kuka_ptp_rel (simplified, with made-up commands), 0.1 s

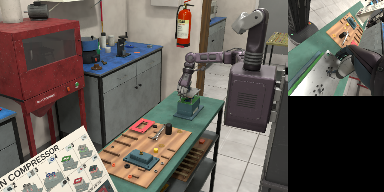R joints 78 81 -84 91 108 -77 -79, 406 -402 146, 2 -27 -96, 8 96 -27, 46, tips 13 11 105, 18 69 106, 3 69 105, -11 69 102, -23 65 92. Torso joints 734. Base. Camera -14 1079 775, 39 -83 -39, -91 -42 0

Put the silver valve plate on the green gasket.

PTP_REL {A1 -0.21, A2 0.23, A3 -0.05, A4 0.33, A5 0.00, A6 0.49, A7 -0.33}
GRIP(30.6)
